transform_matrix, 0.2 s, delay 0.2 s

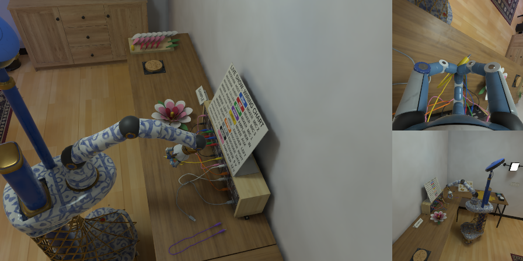R 490 -117 181, -34 47 -82, 46 84 29, 1, tips 0 -9 133, 6 3 129, -7 7 133. Base. Camera 66 -951 1430, 38 56 -74, 86 -51 5
matrix: -0.819 0.460 -0.343 0.490 0.277 0.840 0.466 -0.117 0.503 0.287 -0.816 0.181; gripper: 0.001; thumb: 0.000 -0.009 0.133; index: 0.006 0.003 0.129; middle: -0.007 0.007 0.133
base: 0.000 0.000 0.000

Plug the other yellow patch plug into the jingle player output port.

matrix: -0.697 0.691 -0.191 0.499 0.503 0.662 0.556 -0.141 0.511 0.292 -0.809 0.199; gripper: 0.000; thumb: 0.000 -0.001 0.128; index: 0.001 0.001 0.126; middle: 0.002 -0.001 0.125
